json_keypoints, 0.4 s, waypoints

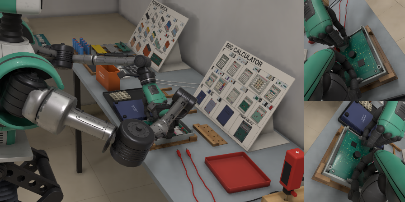R 536 -70 832, -1 -2 -100, 11 99 -2, 0, tips 16 38 105, 20 53 109, 6 45 63, -10 43 56, -22 42 51. L 536 58 834, -1 2 -100, -12 99 2, 0, tips 17 -38 106, 19 -53 108, 7 -45 63, -10 -43 56, -22 -42 51. Base. Camera -77 -1232 1618, 39 81 -44, 91 -41 5
{"right": {"points": [537.8, -67.6, 952.2, 535.0, -79.5, 832.4, 537.3, -59.6, 832.0], "thumb": [16.5, 38.3, 105.3], "index": [19.8, 52.7, 108.7], "middle": [6.0, 45.4, 63.2], "ring": [-10.2, 42.8, 56.5], "little": [-22.2, 41.7, 51.4]}, "left": {"points": [536.8, 55.6, 954.1, 534.6, 67.5, 834.3, 537.0, 47.6, 834.0], "thumb": [17.4, -38.4, 106.1], "index": [19.1, -52.9, 108.4], "middle": [6.6, -44.7, 62.7], "ring": [-9.7, -43.0, 56.3], "little": [-22.1, -42.2, 51.1]}, "base": [0.0, 0.0, 0.000]}

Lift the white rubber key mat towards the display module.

{"right": {"points": [538.5, -68.6, 960.1, 535.7, -80.5, 840.3, 538.0, -60.6, 840.0], "thumb": [19.4, 49.2, 99.0], "index": [21.3, 40.3, 100.2], "ring": [-10.4, 43.0, 56.7], "little": [-21.9, 41.8, 51.5]}, "left": {"points": [537.3, 56.0, 961.2, 535.1, 67.9, 841.3, 537.5, 48.0, 841.0], "thumb": [19.4, -49.7, 99.4], "index": [21.2, -41.7, 100.8], "middle": [6.6, -44.7, 63.4], "ring": [-9.8, -43.2, 56.2], "little": [-21.8, -42.3, 51.0]}, "base": [0.1, 0.0, 0.000]}
